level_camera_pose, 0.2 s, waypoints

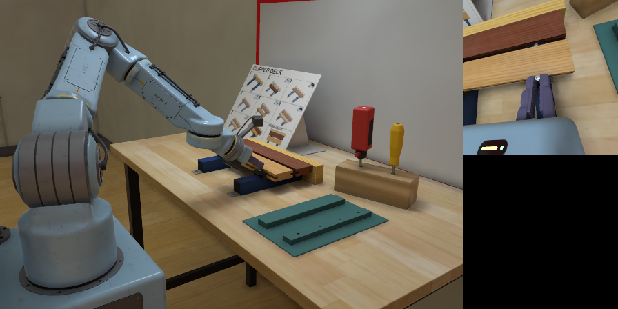R 68 358 1038, 69 58 44, 54 0 -84, 8. Base. Camera 431, 0 31 95, 100 0 0
R517589509569558544554500416008 B500500500

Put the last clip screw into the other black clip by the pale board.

R517591509569558544554500416000
